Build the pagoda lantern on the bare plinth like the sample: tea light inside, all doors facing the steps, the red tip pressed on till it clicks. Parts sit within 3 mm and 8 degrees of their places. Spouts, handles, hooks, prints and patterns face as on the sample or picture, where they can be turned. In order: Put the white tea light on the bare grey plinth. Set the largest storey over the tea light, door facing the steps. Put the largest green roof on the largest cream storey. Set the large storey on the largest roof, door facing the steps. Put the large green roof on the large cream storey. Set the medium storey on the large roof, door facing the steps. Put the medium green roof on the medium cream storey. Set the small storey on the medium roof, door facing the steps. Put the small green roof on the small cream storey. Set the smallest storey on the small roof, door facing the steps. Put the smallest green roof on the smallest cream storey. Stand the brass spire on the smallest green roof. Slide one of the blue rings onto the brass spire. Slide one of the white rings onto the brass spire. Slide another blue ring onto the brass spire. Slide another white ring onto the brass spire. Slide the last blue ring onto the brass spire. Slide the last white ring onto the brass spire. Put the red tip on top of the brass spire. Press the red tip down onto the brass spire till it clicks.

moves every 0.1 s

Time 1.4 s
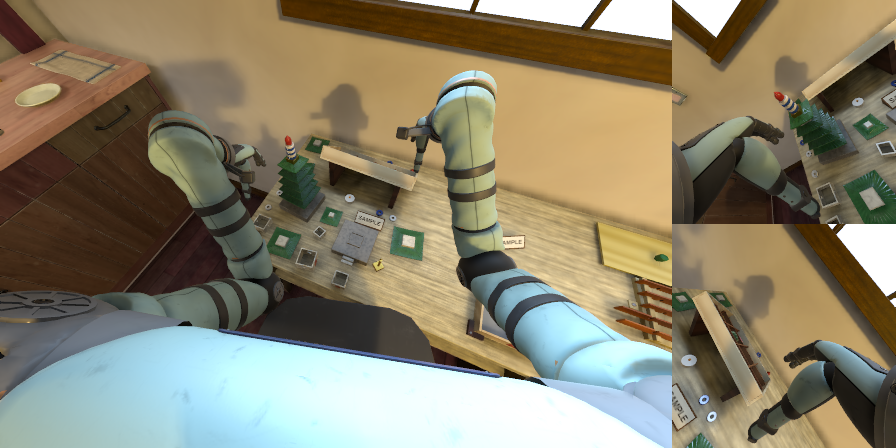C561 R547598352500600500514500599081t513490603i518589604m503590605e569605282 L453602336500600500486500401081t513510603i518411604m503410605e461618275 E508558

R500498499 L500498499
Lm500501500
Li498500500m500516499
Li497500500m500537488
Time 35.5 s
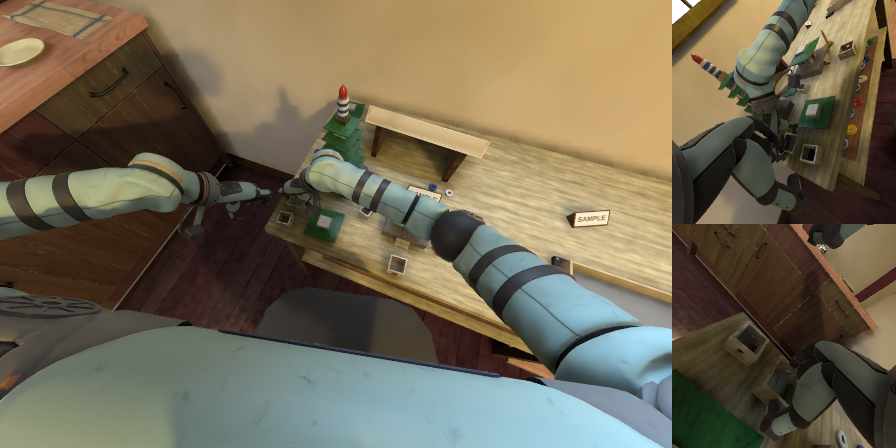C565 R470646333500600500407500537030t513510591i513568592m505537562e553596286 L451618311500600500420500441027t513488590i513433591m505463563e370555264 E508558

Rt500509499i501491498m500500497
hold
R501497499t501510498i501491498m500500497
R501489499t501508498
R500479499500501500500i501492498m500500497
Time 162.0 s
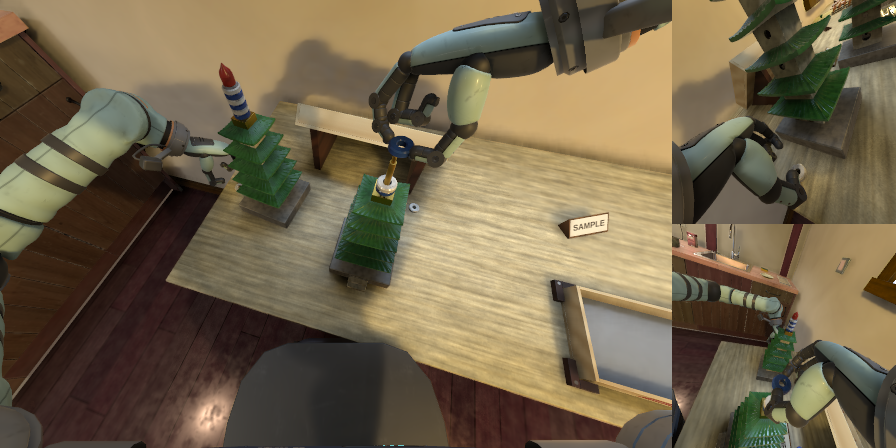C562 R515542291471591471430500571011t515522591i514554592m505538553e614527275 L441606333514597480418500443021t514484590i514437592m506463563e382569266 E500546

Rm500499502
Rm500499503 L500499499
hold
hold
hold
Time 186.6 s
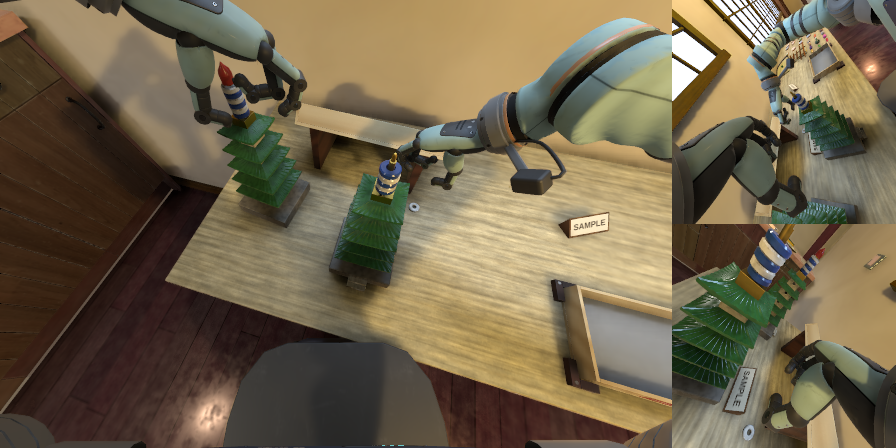C562 R536578311498600499421499561020t513517590i514562591m505536562e622540268 L480542301500600501403500475030t512490591i513431591m505463562e394532282 E500546

R520537517499519500500
R520538516500518500500
R517537513501516500500
R514534509500514500500
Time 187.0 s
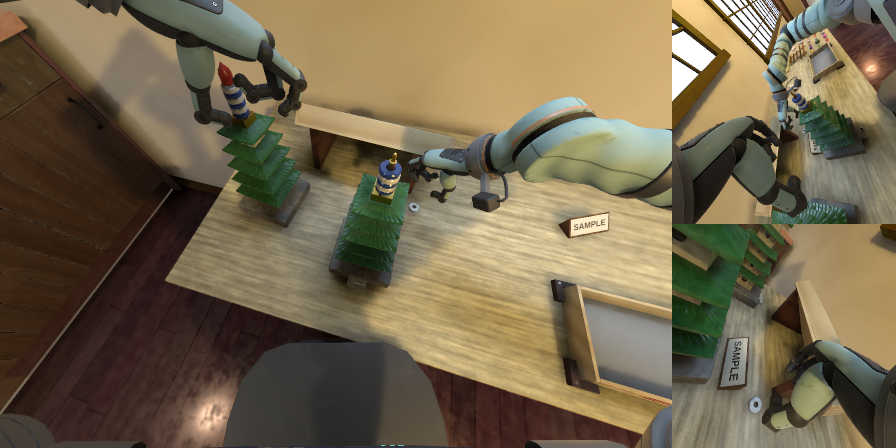C562 R544595318497600498439500579020t513517590i514562591m505536562e624547264 L480542301500600500403500475030t512490591i513431591m505463562e394532282 E500546

R509525505500509500500
R504516501
R500507499
R499501498
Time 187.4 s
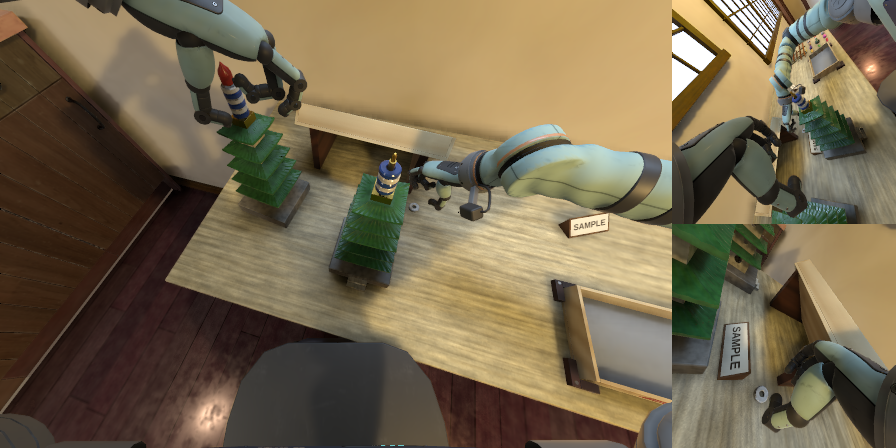C562 R546601319497600498444500583020t513517590i514562591m505536562e625551264 L480542301500600500403500475030t512490591i513431591m505463562e394532282 E500546

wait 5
R499498499
hold
hold
R500498499
hold
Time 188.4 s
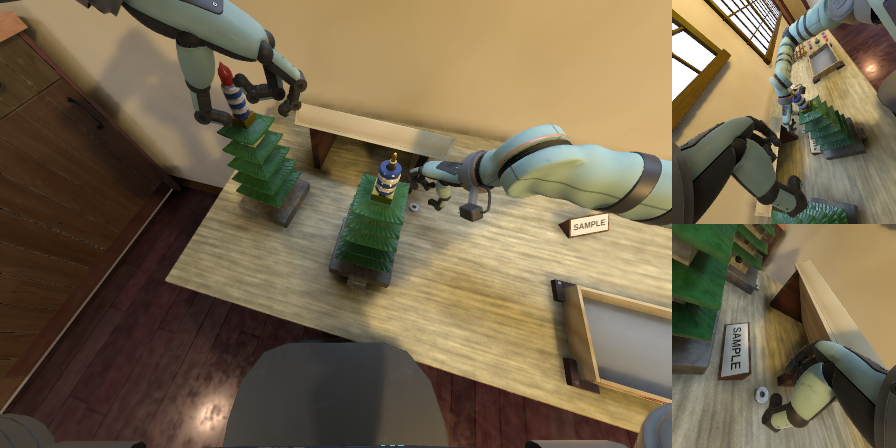C562 R546601318497600498444500583020t513517590i514562591m505536562e625551264 L480542301500600500403500475030t512490591i513431591m505463562e394532282 E500546

R500503501
R501513504
R501522505
R501528503
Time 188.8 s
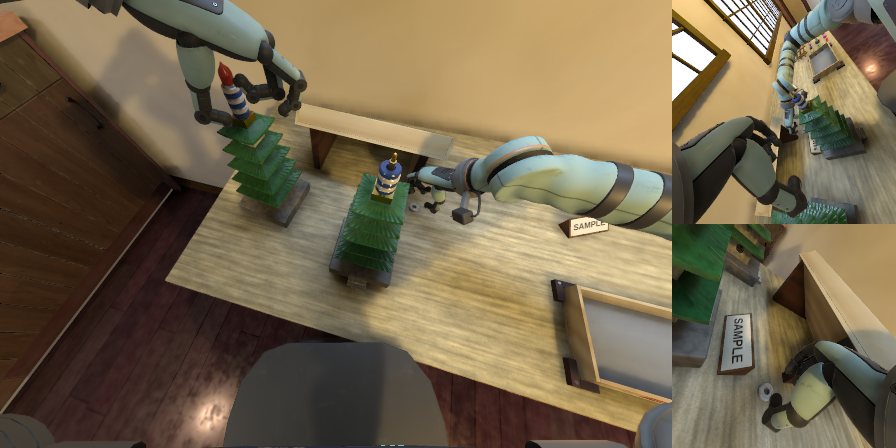C562 R546607320497600498444500583020t513517590i514562591m505536562e624555264 L480542301500600501403500475030t512490591i513431591m505463562e394532282 E500546

R500526500
R500518499
R500509498
hold
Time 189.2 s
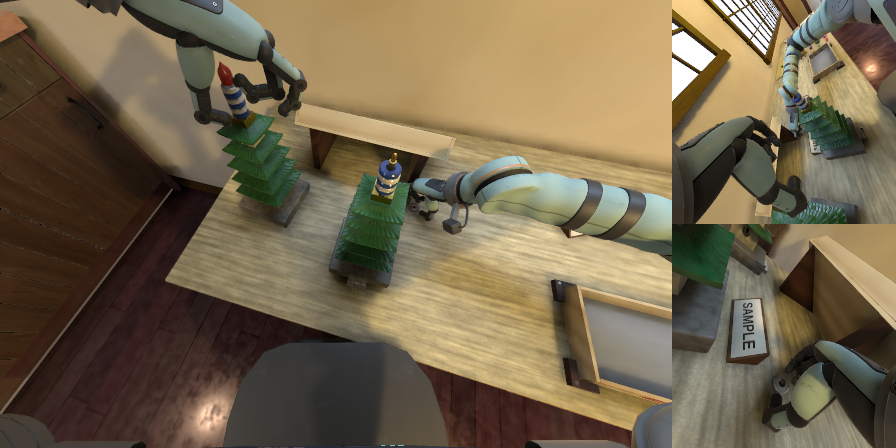C562 R546616320497600498444500583020t513517590i514562591m505536562e624560264 L480542301500600501403500475030t512490591i513431591m505463562e394532282 E500546

R500500499
hold
hold
Rt501505500i501495500
R499499499
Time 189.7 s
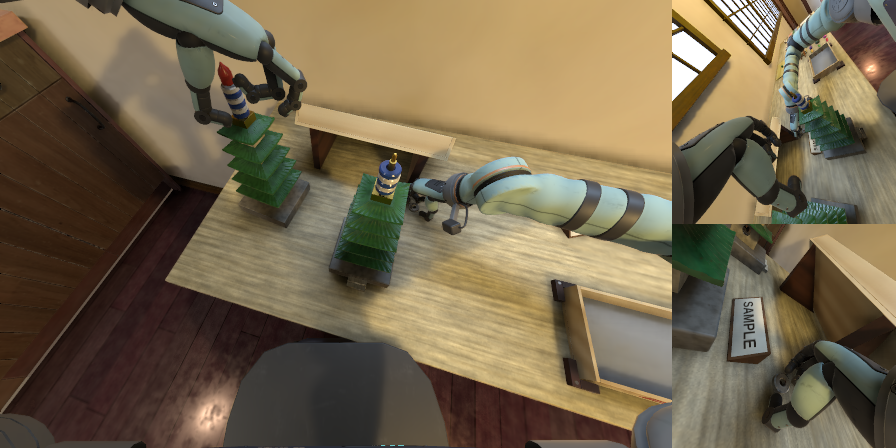C562 R546616320497600498444500583019t514517590i514561591m505536562e624560264 L480542301500600500403500475030t512490591i513431591m505463562e394532282 E500546

hold
R500500499i500495500
Rt500502500
hold
